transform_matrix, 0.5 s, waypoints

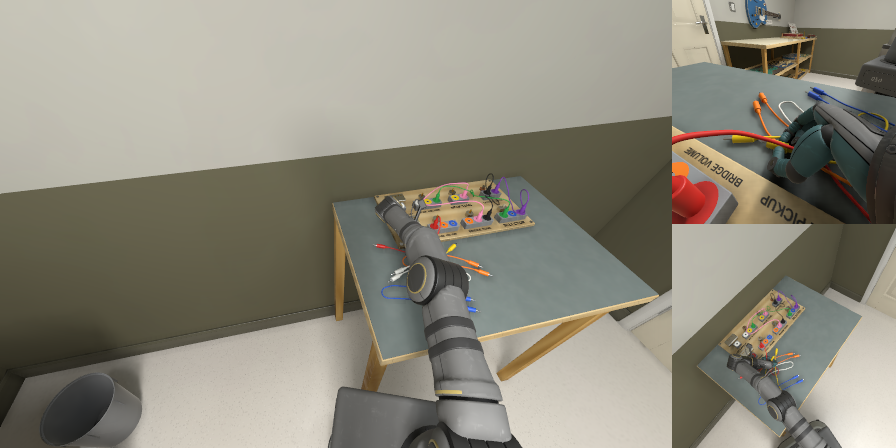R 574 -64 0, 30 -61 -73, -90 -44 1, 3, tips 15 25 91, 16 45 92, 5 37 61. Base. Camera 19 171 654, 69 10 -71, 15 -99 0
matrix: 0.325 -0.898 0.295 0.574 -0.657 -0.439 -0.613 -0.064 0.681 0.005 -0.733 0.000; gripper: 0.003; thumb: 0.015 0.025 0.091; index: 0.016 0.045 0.092; middle: 0.005 0.037 0.061
base: 0.000 0.000 0.000

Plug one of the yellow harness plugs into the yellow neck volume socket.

matrix: 0.323 -0.897 0.300 0.575 -0.656 -0.441 -0.612 -0.063 0.682 0.001 -0.732 0.007; gripper: 0.000; thumb: 0.016 0.037 0.086; index: 0.018 0.034 0.085; middle: 0.005 0.037 0.057
